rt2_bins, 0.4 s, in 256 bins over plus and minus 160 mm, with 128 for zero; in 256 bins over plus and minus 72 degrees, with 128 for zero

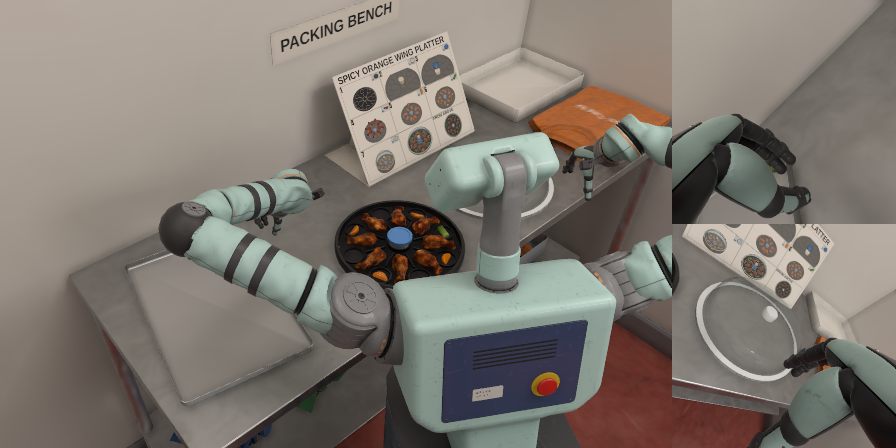R 423 -332 191, 0 0 -100, 100 0 0, 81, tips 13 -10 103, 18 89 104, 3 90 105. L 534 342 74, 5 2 -100, -82 -58 -5, 25, tips 13 -21 105, 18 -58 106, 4 -58 106. Base. Camera -550 359 1024, 74 -12 -66, -17 -99 -1

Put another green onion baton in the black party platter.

0 128 128 128 128 128 128 0 128 128 128 128 128 128 128 128 128 134 222 126 127 129 186 177 128 128 128 128 128 128 128 128 128 128 128 128
